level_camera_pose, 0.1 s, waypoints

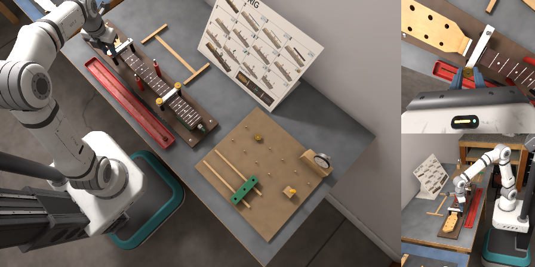R -369 800 596, 0 100 0, 97 0 -25, 25. Camera 891, -2 95 31, 100 2 0
R408700399500600500597500475025

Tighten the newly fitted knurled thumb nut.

R408700399500600500569500428000
